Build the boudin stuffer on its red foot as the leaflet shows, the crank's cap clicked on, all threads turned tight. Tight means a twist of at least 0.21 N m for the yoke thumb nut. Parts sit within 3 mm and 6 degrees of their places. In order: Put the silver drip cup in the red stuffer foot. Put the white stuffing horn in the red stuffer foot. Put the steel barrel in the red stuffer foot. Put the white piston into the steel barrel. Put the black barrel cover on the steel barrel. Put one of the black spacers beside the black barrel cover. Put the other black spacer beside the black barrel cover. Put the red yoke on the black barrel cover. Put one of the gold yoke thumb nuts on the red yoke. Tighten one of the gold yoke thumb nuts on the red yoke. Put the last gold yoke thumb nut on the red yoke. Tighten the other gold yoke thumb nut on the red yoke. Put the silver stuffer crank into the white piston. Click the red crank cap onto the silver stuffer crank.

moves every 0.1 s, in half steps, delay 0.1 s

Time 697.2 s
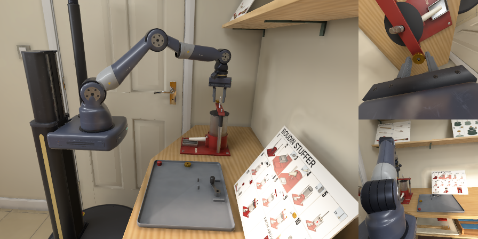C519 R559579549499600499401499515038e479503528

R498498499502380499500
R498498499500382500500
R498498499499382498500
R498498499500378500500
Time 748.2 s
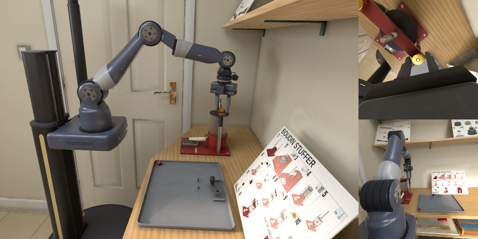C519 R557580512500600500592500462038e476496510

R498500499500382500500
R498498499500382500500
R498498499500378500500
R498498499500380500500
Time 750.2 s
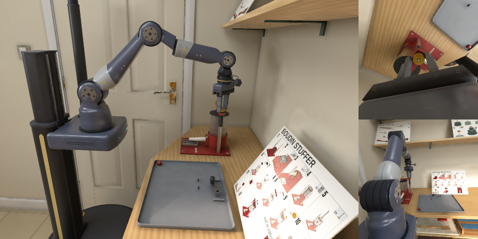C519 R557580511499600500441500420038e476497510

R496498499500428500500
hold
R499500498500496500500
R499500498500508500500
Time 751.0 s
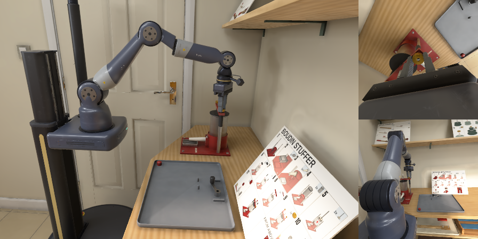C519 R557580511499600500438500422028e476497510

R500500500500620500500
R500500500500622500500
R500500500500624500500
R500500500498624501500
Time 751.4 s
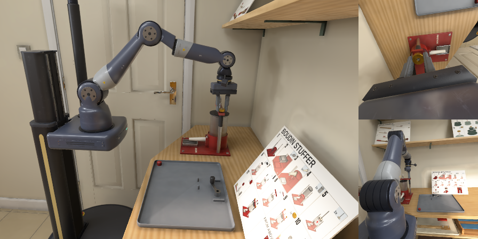C519 R556580511499600500400499499028e476497510

R500500500498622501500
R500500500500622500500
R500500500500620500500
R502500499500624500500
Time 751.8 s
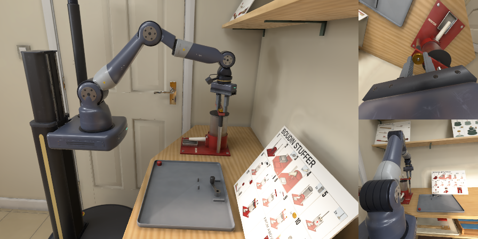C519 R556580511499600500428500570028e476497510

R502500499499622498500
R502500499499622498500
R502500499499622498500
R502500499499622498500
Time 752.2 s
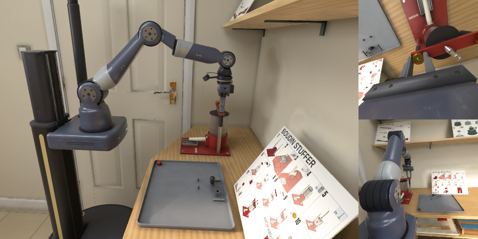C519 R556580512499600500522500598028e476497510

R501500498499620498500
R501500498499622498500
R501500498500622500500
R501500498500620500500
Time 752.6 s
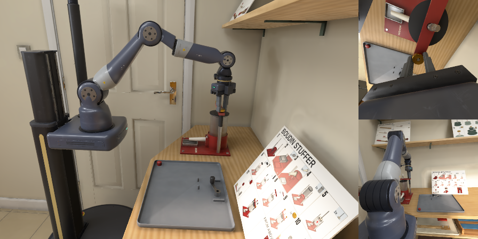C519 R556580512499600500590501544028e476497510

R501500498498622501500
R499500498498620501500
R499500498498620501500
R499500498500622500500
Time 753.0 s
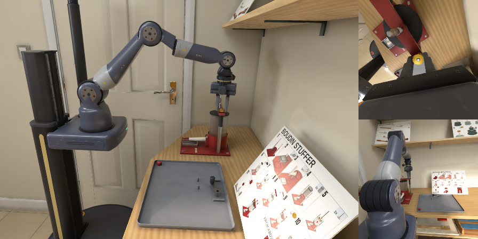C519 R556580512499600500590501457028e476497510

R499500498500620500500
R499500498500614500500
R499500498500570500500
R499500498500526500500
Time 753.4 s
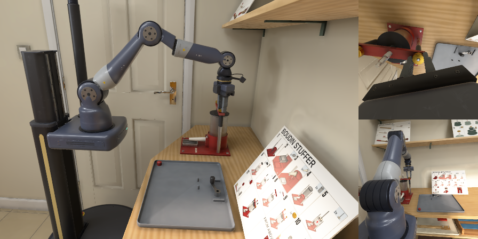C519 R557580512500600501530501405028e476497510

hold
hold
R499500498500500500510
hold
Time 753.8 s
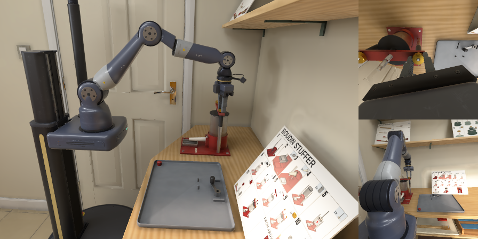C519 R557580512499600500525501403028e476497510

hold
hold
R498496499500492500500
R498498499500454500500
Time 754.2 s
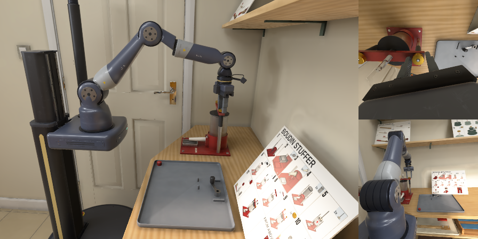C519 R557581511499600500525501403038e476497510

R498498501500414500500
R496498501500396500500
R496498499499392498500
R498498499501394498500
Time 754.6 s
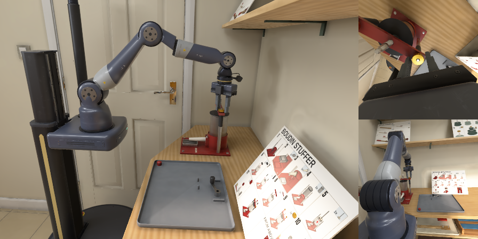C519 R557581512499600500578501437038e476497510

R498498499500394500500
R498500499500394500500
R498498501500392500500
R498498499500392500500
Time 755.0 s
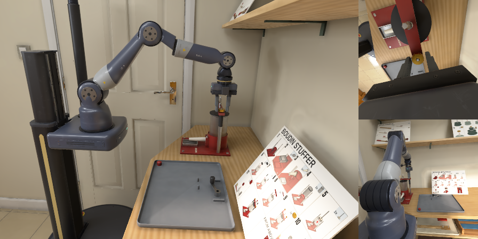C519 R557581511499600500599501512038e476497510

R498498499500392500500
R498498499500392500500
R498498499500390500500
R498498499500390500500
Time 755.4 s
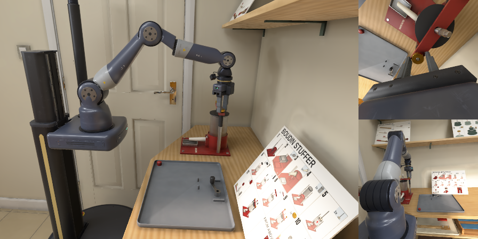C519 R557580511499600500560501580038e476497510

R498498499500398500462
R498498501500438500500
R498498501500478500500
hold
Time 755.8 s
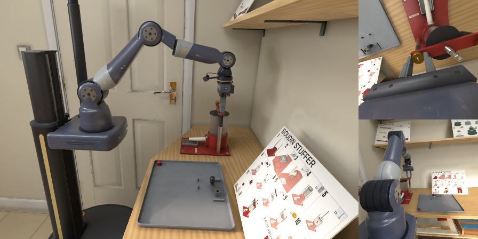C519 R557580511499600500506500600029e476497510

R498498499500508500500
R498498499500546500500
R498498499500586500500
R498498499500604500500
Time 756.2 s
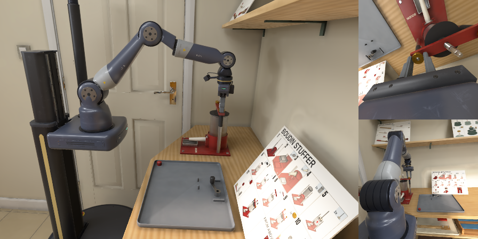C519 R557580511499600500529501596029e476497510

R498498501500606500500
R498498501500608500500
R498498501500606500500
R498498501500610500500
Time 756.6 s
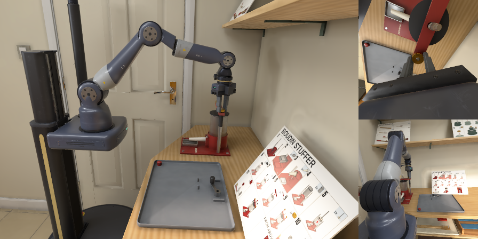C519 R557580511499600500589501546029e476497510

R498498501500608500500
R500498500500608500500
R501498502500606500500
R501498502500606500500
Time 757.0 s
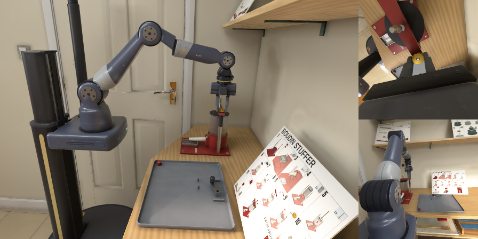C519 R556581511499600500595501468029e476497510

R500498500500610500500
R499498498500612500500
R499498498500604500500
R498498499500566500500
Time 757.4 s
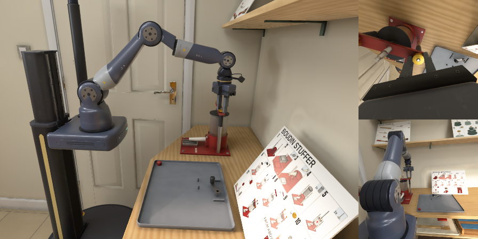C519 R557580512499600501543501410029e476497510

R498498499500524500500
hold
hold
R498498499500502500514
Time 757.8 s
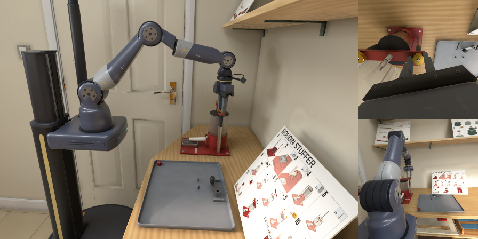C519 R557580512499600501526501403028e476497510

hold
hold
hold
R498496499
R498482499
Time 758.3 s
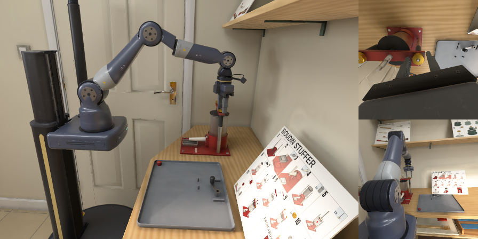C519 R557580511499600500525501403042e476497510

R497468495499498498500
R494460477498480499500
R489462453494456502500
R486482431491430505500
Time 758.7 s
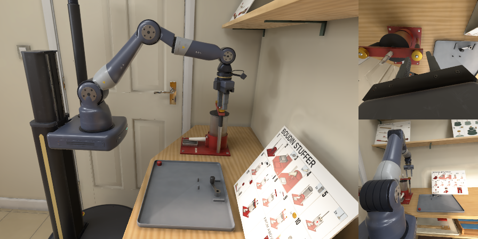C519 R556575509500600500531500405042e474495510

R481504416489408505500
R482520420489398507500
R484528426488394509489
R484534434489392511500
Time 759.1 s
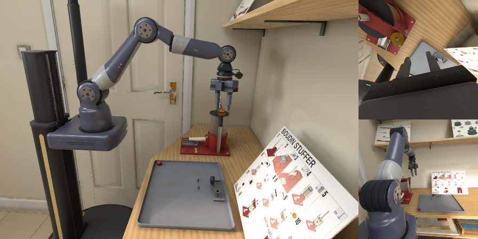C519 R554575493499600492581496442042e473494505

R486536440490392515500
R487536443488394518500
R488536447489394520500
R490536449489394522500
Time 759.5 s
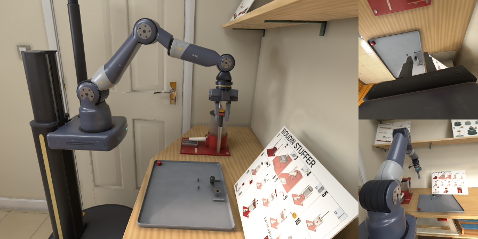C519 R551582481498599484600503508031e473495501

R489536451488396524500
R489538451489396528500
R489538451489396530500
R489540451490398532500
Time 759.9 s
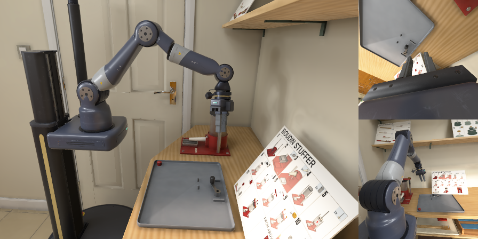C519 R549591469498596473554524580031e475497498

R489540453489398534500
R489540451489400536500
R488542449490400540500
R490544447491402542500
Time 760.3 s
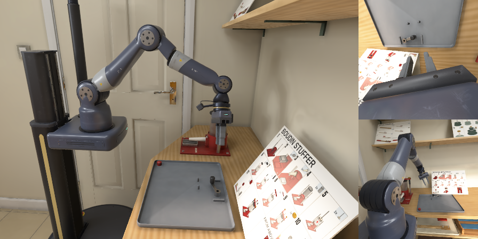C519 R548600458498593464477535591031e478501495

R489546443491402544500
R488548439491406544500
R485552438491410544500
R486550440492426539500
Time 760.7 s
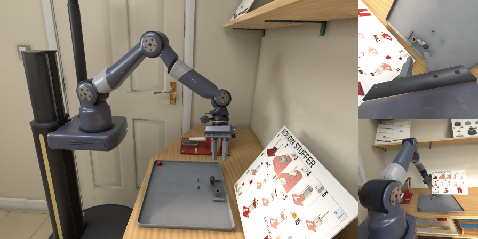C519 R546611446497590455414520547031e482507490

R489544445494444531500
R493540460496468518500
R497534480497488505500
R497518495
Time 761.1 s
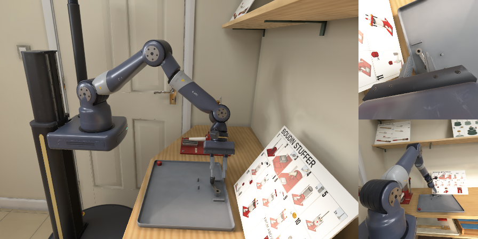C519 R544622434497587451400499506031e485515484

hold
hold
hold
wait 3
R498508494
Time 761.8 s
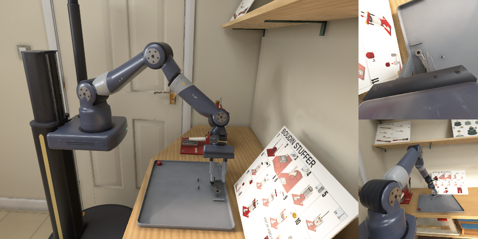C519 R543624434497586450400500505031e485516483

R498520486
R497534480
R496538478
R497530482
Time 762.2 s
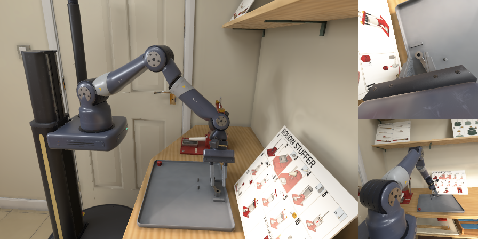C519 R543628431497586450400500505031e486520481

R497520488502500499500
R497510495
R498502499500500500500
hold
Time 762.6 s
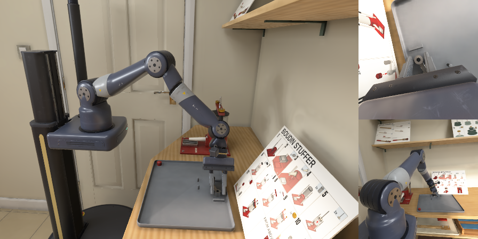C519 R543634428497587451400500505031e487524479

R500498500500500500468
hold
R498498501
hold
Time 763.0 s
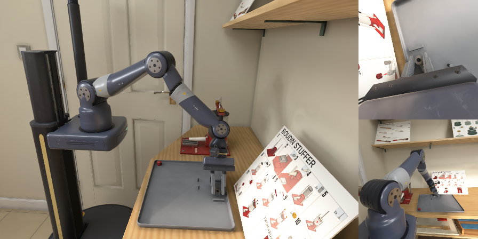C519 R543634428497587450400499505022e487524479

hold
hold
R499484502
R500468508501504498500
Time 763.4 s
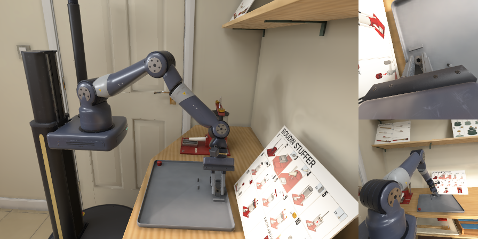C519 R543633428497587450400499505021e487524479

R504452538505520488500
R508446568511538478500
R512438582517552471500
R512434584520562468500
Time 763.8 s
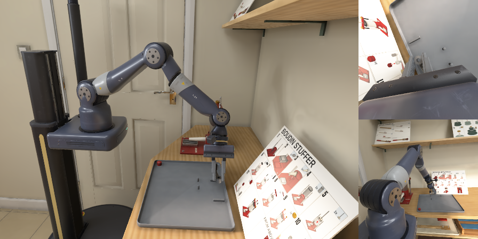C519 R545623438498590456404510525021e485516483

R509434578523568469500
R510438574523570471500
R509440570524572473500
R510442566524574475500
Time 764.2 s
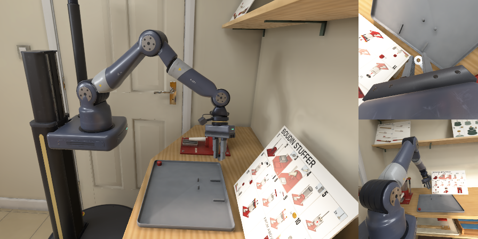C519 R547609455501596471432522570021e480505490

R509442564525574479500
R508446560526574483500
R508446560527574484500
R507446558525574487500
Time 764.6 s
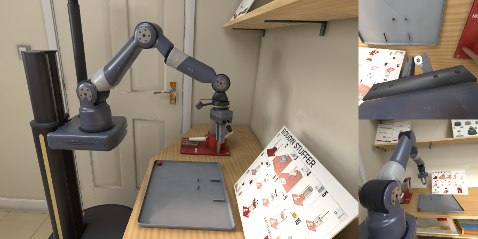C519 R549597469504599488485513598021e475498493

R507446558527574491500
R508448560528574495500
R508448560529574498500
R508448562529574500500
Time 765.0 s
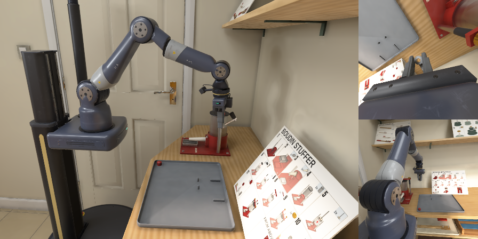C519 R551586482508600504540493591021e471494496

R507448562530572504500
R507446564531572506500
R510444566532572510500
R509446570532572512500
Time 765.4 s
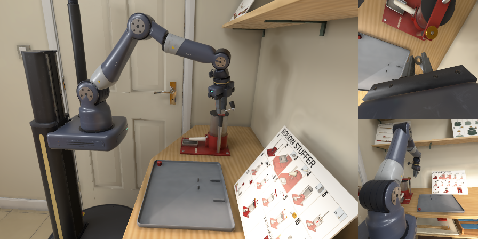C519 R553575496511597521582479554021e468490498

R511446578533572516500
R510444584532570520500
R511450588530564521500
R512460590528558519500
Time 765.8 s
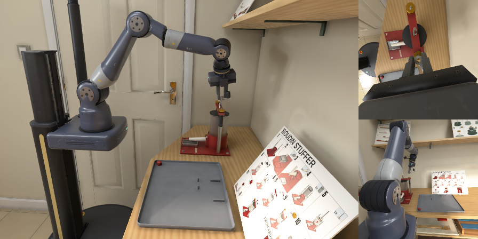C519 R556563514513592537599485500021e466488502

R512472584526546518500
R510488568518534514500
R505508542510520508500
R499520519505508503500
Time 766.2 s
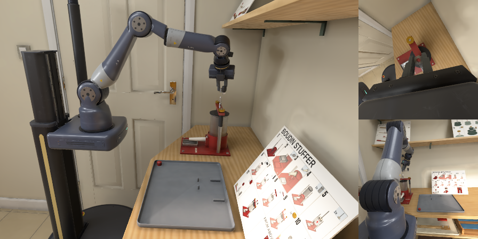C519 R558559529516587546595499470021e467488506

R499516502
hold
hold
hold
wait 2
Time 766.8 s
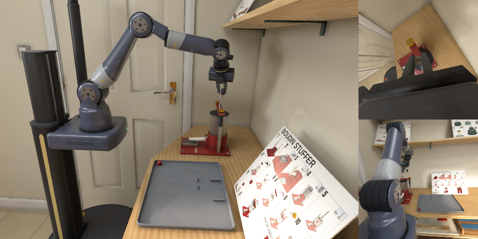C519 R559562532516587547594501467021e467489507

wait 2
R496506499
R494514500
R494516500
R496514499
R498514499
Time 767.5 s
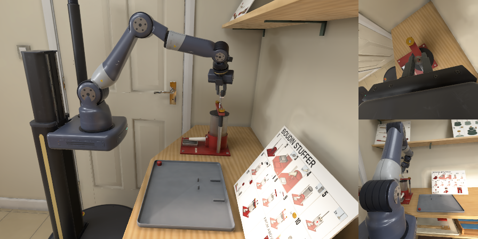C519 R558565532516587547594501467021e467489507

R498516499
R498514499
R498510499
R498504499
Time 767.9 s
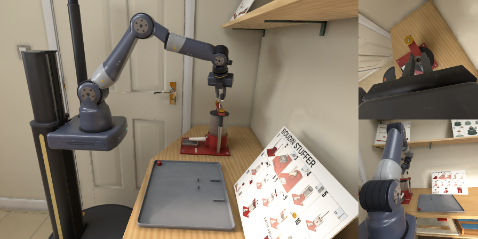C519 R558568532516587547594501467021e468490507

hold
hold
R498504499
R498510499
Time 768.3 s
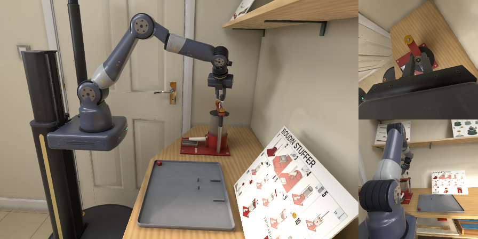C519 R558569532516587547594501467021e469490507

R498514499
R498512499
hold
hold
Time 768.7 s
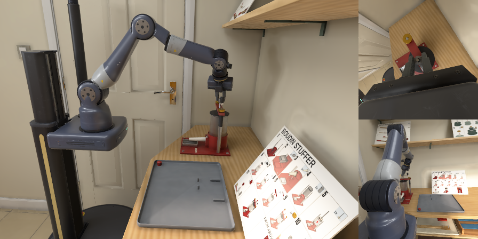C519 R558572532516587547594501467021e469491507

hold
R498498499500500500514
hold
hold
hold
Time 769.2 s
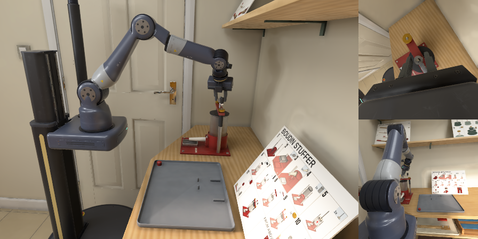C519 R558572532516587547594501467035e469491507

R495492495
R493478489
R484460479498502501500
R474442472498506501500
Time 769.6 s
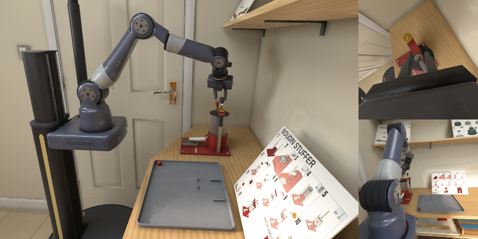C519 R557569530516587547594501467035e469490507

R453434463499512502500
R426436449497518503500
R407462438495524505465
R397502435493528506500
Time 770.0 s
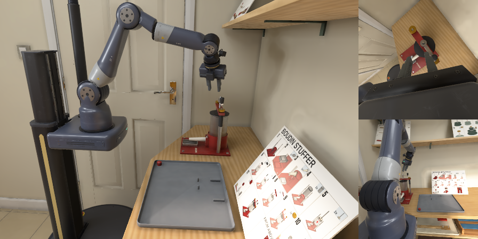C519 R545556521520588543590501456033e456481505

R400542438493532506500
R405564441495534505500
R413578445495536505500
R418586450495536503500
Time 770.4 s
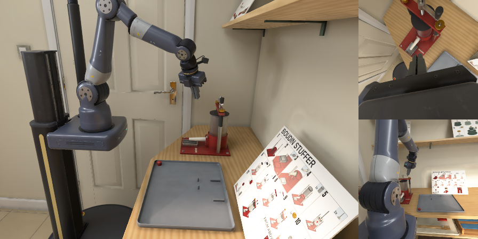C519 R525566507526590534576503436000e438473504

R420590451494536502500
R423594452496538501500
R425594454498536501500
R425594454498534501500
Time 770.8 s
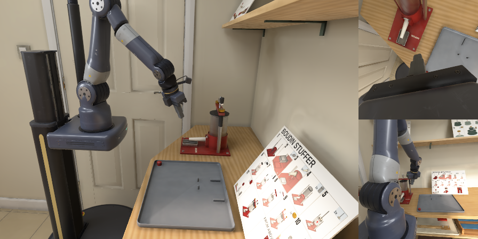C519 R508586497533591524556501417000e433471502

R425592454498532501500
R430584457498526499500
R433574458498522499500
R433560460500518500500
